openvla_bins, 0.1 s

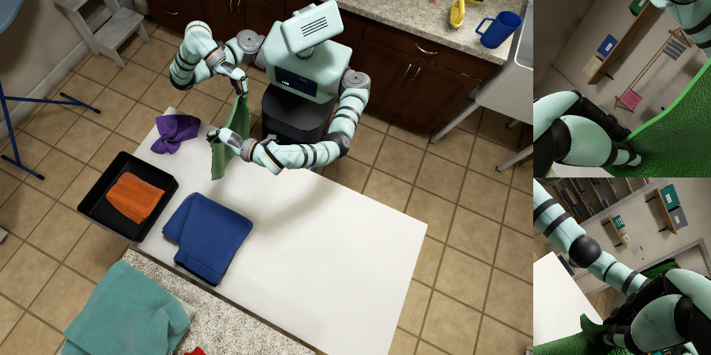R -75 -253 934, 18 71 68, 82 27 -50, 0, tips 13 33 105, 18 42 105, 3 39 104. L -153 -110 873, -67 3 74, 63 56 55, 0, tips 13 -34 106, 18 -45 106, 4 -43 106. Base. Camera 2014, 1 -37 -93

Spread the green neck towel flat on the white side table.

127 128 128 128 128 128 0 128 128 128 128 128 128 128 128 128 127 128 128 128 128 128 1 128 128 128 128 128 128 128 128 128 128 128 128
